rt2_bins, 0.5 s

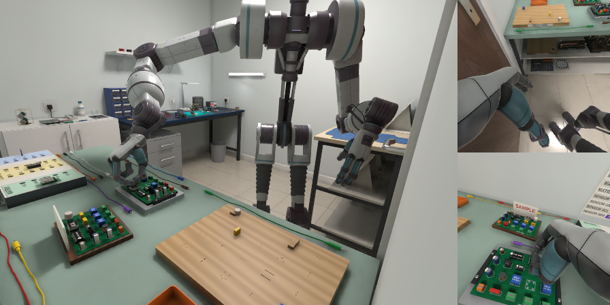R 491 -543 43, 22 26 -94, 76 -65 -1, 0, tips 24 50 132, 28 64 135, 9 55 80. L 256 187 50, -40 -26 -88, -91 25 34, 119, tips 21 14 152, 30 -130 154, 6 -130 154. Base. Camera 1132 -182 376, -95 -8 -31, -9 100 2

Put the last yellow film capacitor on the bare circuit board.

0 147 162 144 128 128 172 248 127 113 133 126 145 132 128 128 139 128 128 128 128 128 128 0 128 128 128 128 128 128 128 128 128 128 128 128
